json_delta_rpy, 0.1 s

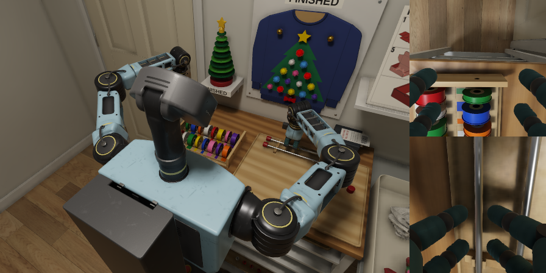R 649 -168 44, 26 0 -97, -97 -1 -26, 16, tips 19 -16 131, 19 16 131, -19 16 131, -19 -16 131. L 548 364 171, 0 18 -98, 100 3 0, 73, tips 19 45 131, 19 -45 131, -19 -44 132, -19 44 131. Base. Camera -216 -259 802, 63 40 -66, 51 -86 -4

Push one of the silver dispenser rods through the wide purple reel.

{"right": {"position": {"x": 1.3, "y": 0.7, "z": -5.2}}, "left": {"grip": 0.66}}
